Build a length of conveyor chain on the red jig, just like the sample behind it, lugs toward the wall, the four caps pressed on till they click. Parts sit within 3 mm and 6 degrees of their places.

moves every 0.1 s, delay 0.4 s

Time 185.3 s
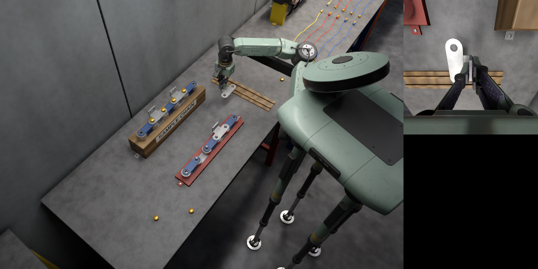C555 R528791530501600501420500559005e617743535

R481490449e464501502
R482490448499501500500e463497498
R482491448e460498496
R482490448e456501495
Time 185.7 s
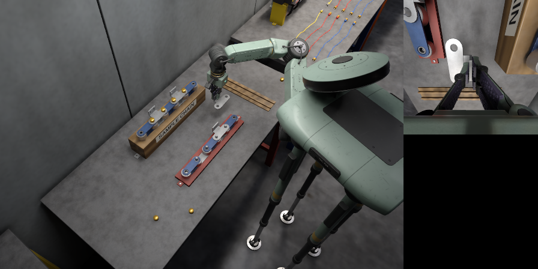C555 R519788509501600501420500560005e604738534

R482491449
R482491450e458491486
R482491450e454499485
R482491449e453500482
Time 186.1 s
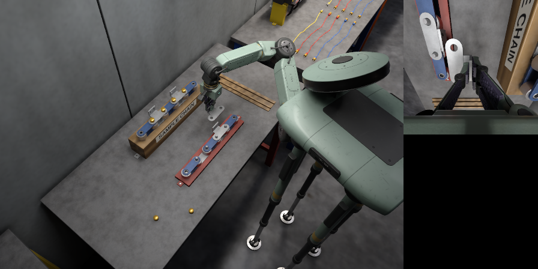C555 R511784487501600501420500560005e587737533

R482494449e455497478
R482499449e453504477
R484512453e457511480
R486523462e466511483
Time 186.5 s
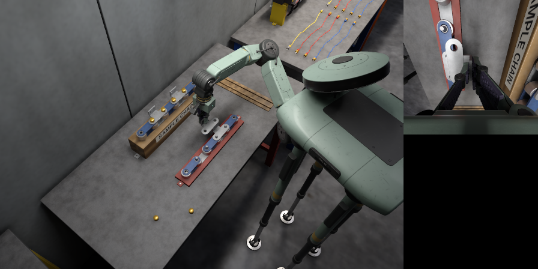C555 R504780466501600500420500560005e568735526

R492526476
R497522490
R499514498
hold
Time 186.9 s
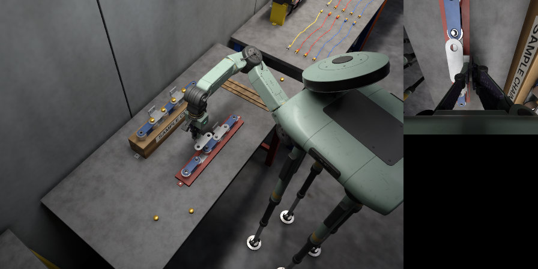C555 R497785447501600501420501560005e551738517

hold
hold
R501500500
R502501500
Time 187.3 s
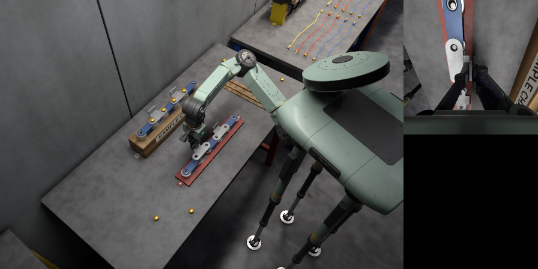C555 R496791444501600500420500560005e548740517

R502503500
R501506500
R500508500
R500509500
R500508500
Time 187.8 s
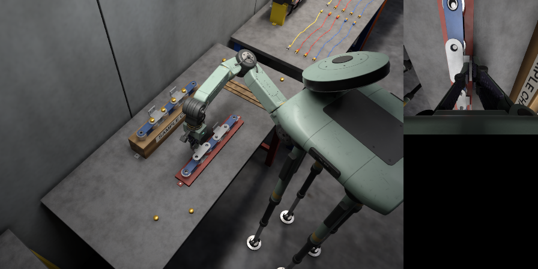C555 R497791444500600500420500560005e548740517

R500506500
R500503500
hold
hold
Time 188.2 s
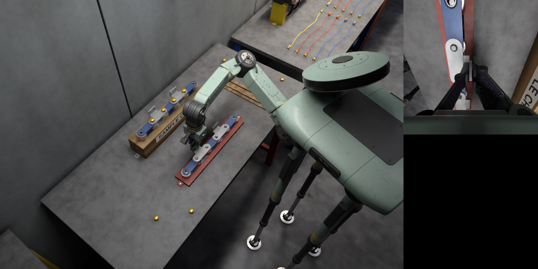C555 R497795444500600500420500560005e548742517

R500500500500500500512
hold
hold
hold
hold
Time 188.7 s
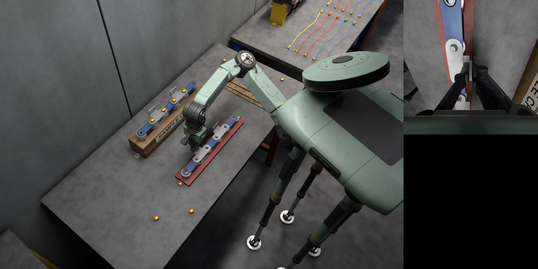C555 R497796444501600500420500560005e548742517

hold
R500499500
R500492500
R499483498
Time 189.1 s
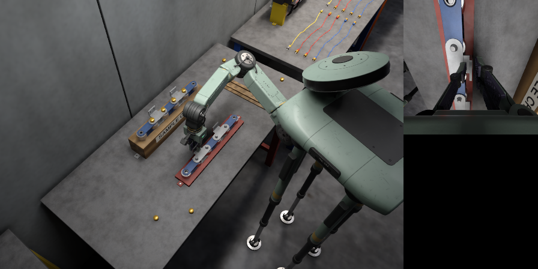C555 R497796444501600500420500560018e548742517

R495475489
R489474478500500500522
R481483465
R477495457
R475504453
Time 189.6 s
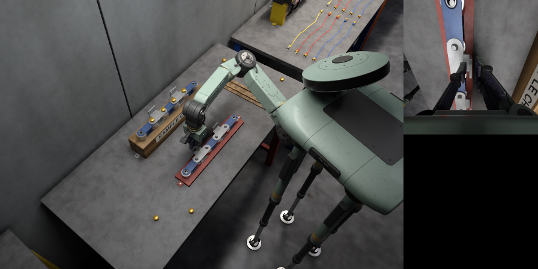C555 R496791443501600500420501560018e547739516

R476507453500500501500
R475508453
R475508454
R475509453
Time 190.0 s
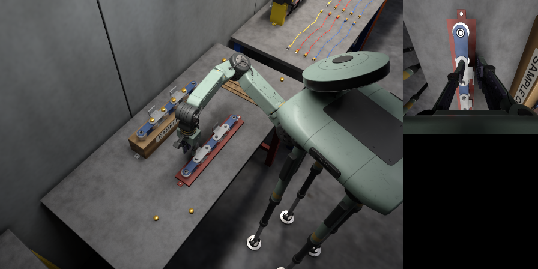C555 R488786428501600500420501560033e535736501

R475509453
R475509453
R476509454
R475510453
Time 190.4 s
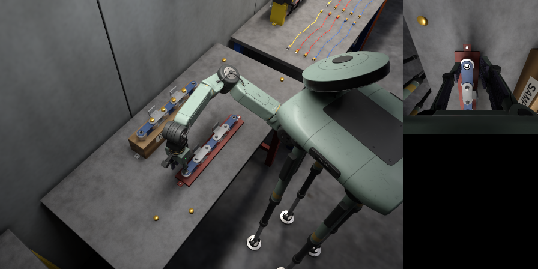C555 R478789409501600500420501560040e524738482

R475511453
R476513455
R478517458
R483518470
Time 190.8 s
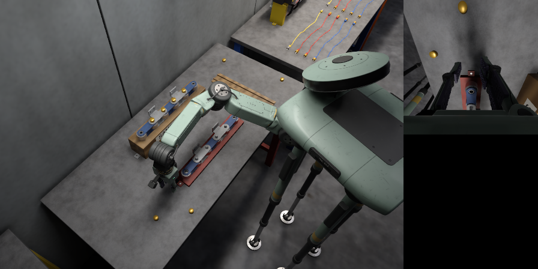C555 R468792389501600500420501560040e517743460

R491517484
R495510494
R498505498500500501500
hold
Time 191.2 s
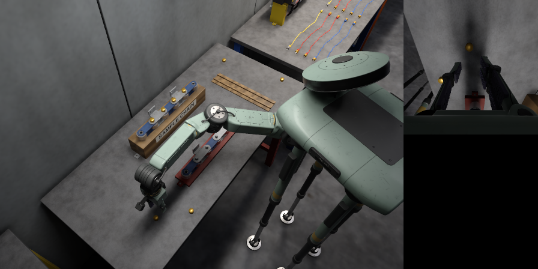C555 R459798371501600500420501560040e515749438

hold
R500509500
R500517500
R500520500
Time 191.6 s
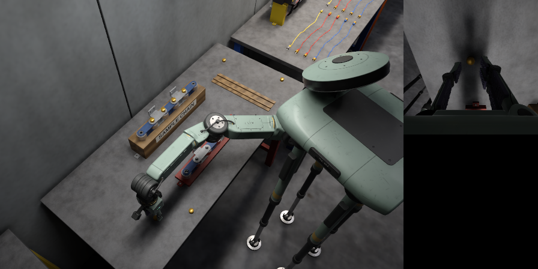C555 R457802368500600500420500560040e515751436

R499516500
R500510500
hold
hold
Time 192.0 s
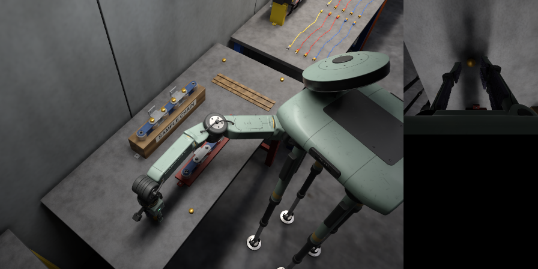C555 R457806368500600500420500560040e514753437

R500500500500500500460
hold
hold
hold
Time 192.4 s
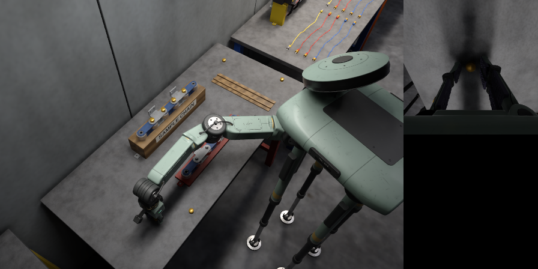C555 R457809368500600500420500560040e514754438

hold
hold
hold
hold
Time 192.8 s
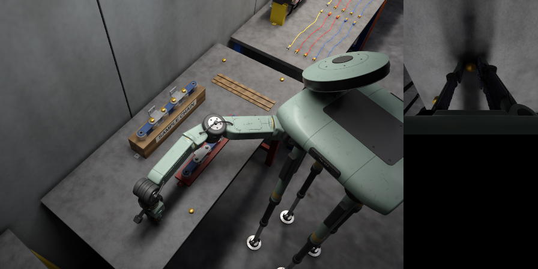C555 R457810368500600500420500560021e514754438

hold
hold
R500492501
R502484503
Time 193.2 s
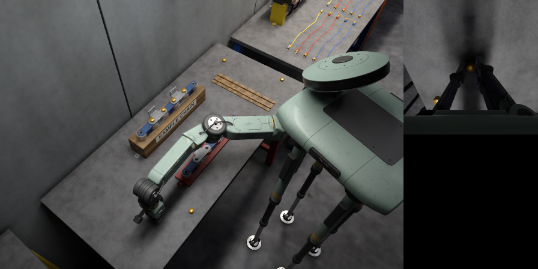C555 R457810368500600500420500560019e514754438

R510477514
R518476527
R523478537
R526483541
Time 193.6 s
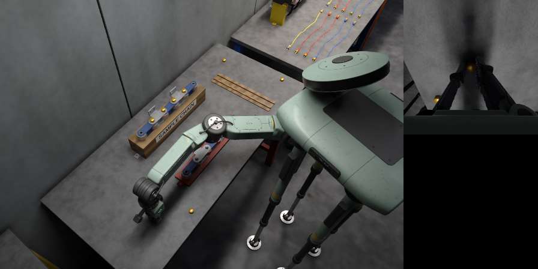C555 R457806369500600500420500560019e514753438

R528487544
R528489543
R528490543
R529489544
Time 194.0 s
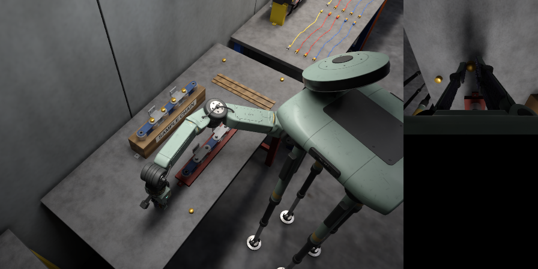C555 R466798382499600500420499560019e516745458

R529489544e518499548
R529490544e517508547
R528491544e520506545
R528491543e524500542
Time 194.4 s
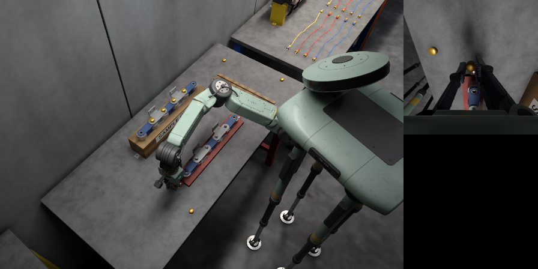C555 R477793400499600500420499560019e522740479

R528494543
R526498540
R519505530
R512509517
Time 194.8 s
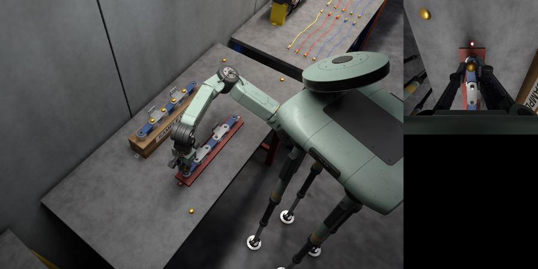C555 R489789418499600500420499560019e531741498

R505508507
hold
hold
hold
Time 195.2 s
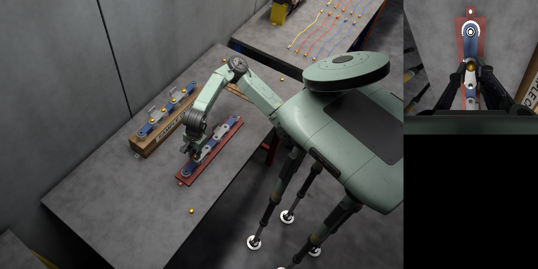C555 R497790431500600500420500560019e539742510

R500502500
R501504499
R501507499
R500508500
R500509500
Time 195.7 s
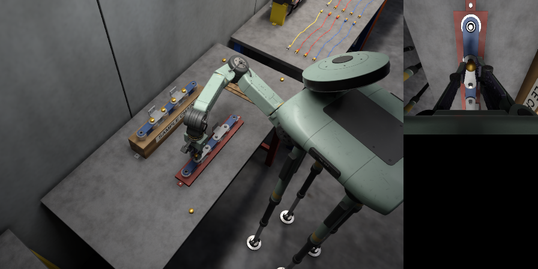C555 R498791431500600501420500560019e540743510

R500510500
R500510500
R500509500
R500508500
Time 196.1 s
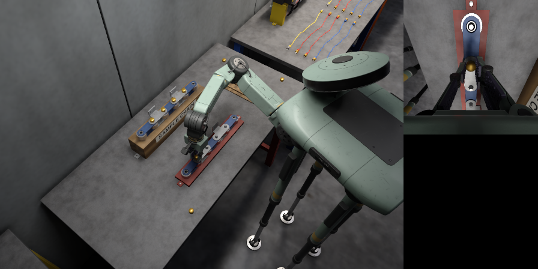C555 R498795431500600500420500560019e539744510

hold
R500502500
R500497500
R501496500
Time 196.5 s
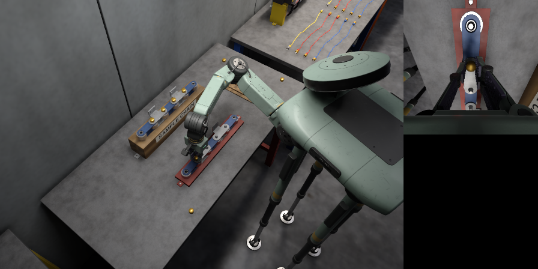C555 R498796431500600501420500560019e539744511

hold
hold
R500496500499500500510
hold
hold
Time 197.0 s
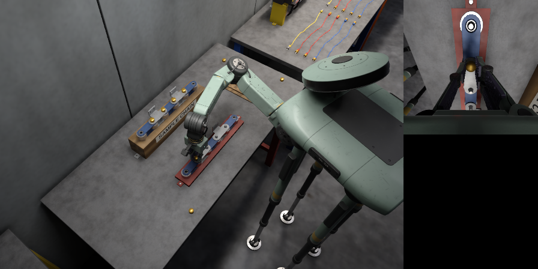C555 R498796431500600501420500560019e539744511

hold
R500501500
hold
R500495500
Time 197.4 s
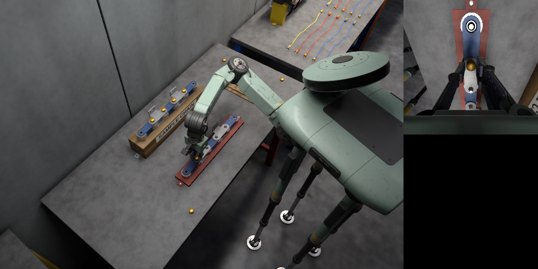C555 R498795431500600500420500560029e540744511

R500487500
R499479491501500500511
R498476475
R496481459
R495494450
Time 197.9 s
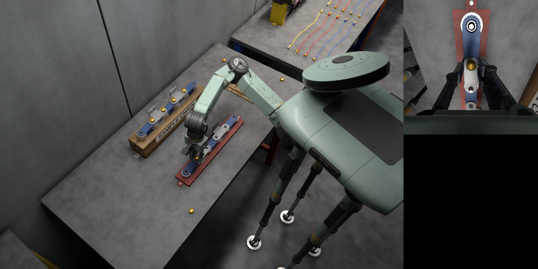C555 R498794431500600500420500560029e540743511

R495506447
R494512445
R494514444
R495515447
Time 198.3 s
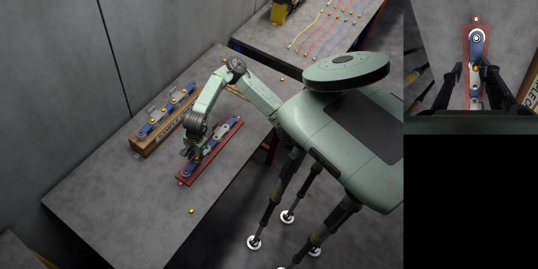C555 R497786419500600501420500560040e533738498

R495517447499500501500
R495520449
R496522458
R497521474
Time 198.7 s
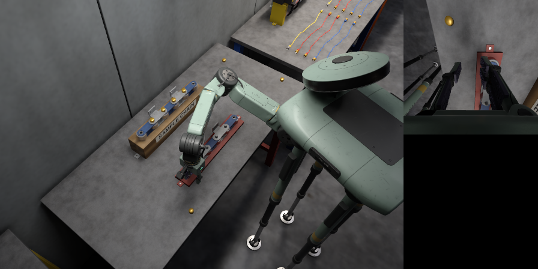C555 R495790397501600501420500560040e523738479

R499516487
R499507496
hold
hold
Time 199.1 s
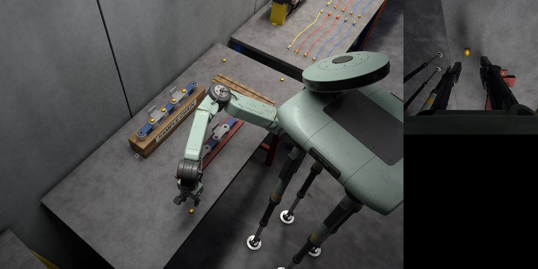C555 R493798378501600501420500560040e517742463

R500510501
R500519501
R500521501
R500517501
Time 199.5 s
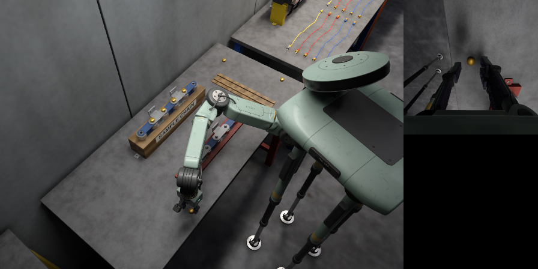C555 R493801376500600500420500560040e517743462

R500510501
hold
hold
R500500500500500500460
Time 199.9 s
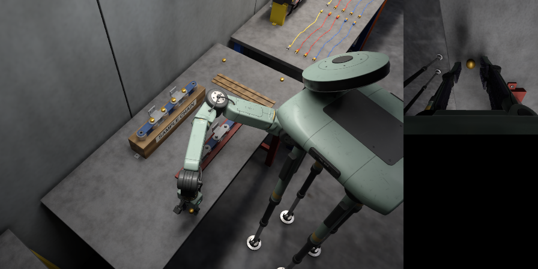C555 R493808376500600500420500560040e516746463

hold
hold
hold
hold
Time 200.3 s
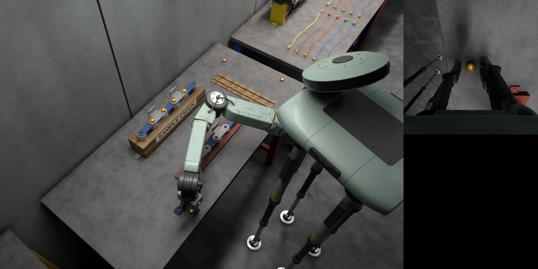C555 R493810376500600500420500560040e516747463

hold
hold
hold
hold
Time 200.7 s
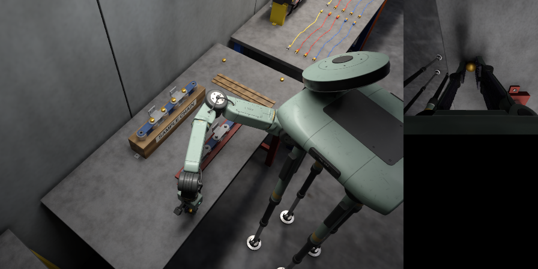C555 R493810376500600500420500560020e516747463

hold
R500490500
R501480504
R504470517e507489517
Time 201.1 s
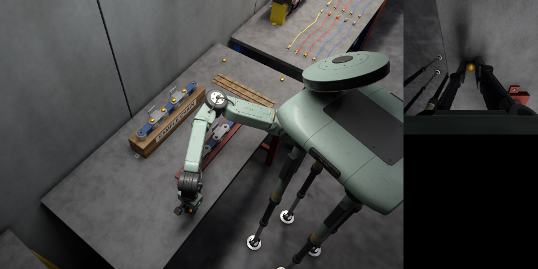C555 R493810376500600500420500560019e516747463

R507468533
R510473546
R512480552
R513487555
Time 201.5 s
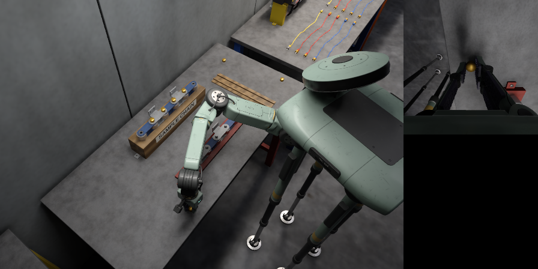C555 R493803379500600500420500560019e517744466

R514490557
R514491557
R514491557
R513492557
